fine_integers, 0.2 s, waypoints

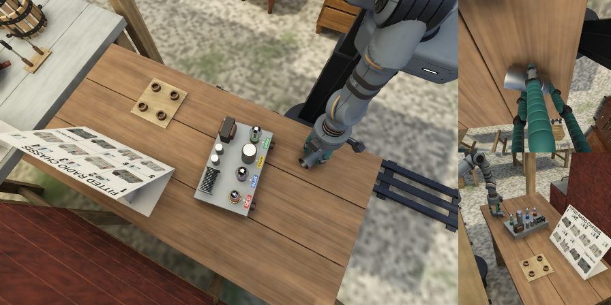R 400 -39 25, 4 10 -99, -81 -57 -9, 57. Base. Camera 741 -183 820, -25 -17 -95, -45 89 -4
39998,-3891,2545,-26940,13937,136,5692,0,0,0

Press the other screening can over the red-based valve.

39985,-3890,2538,-26938,13933,134,4499,1,0,0
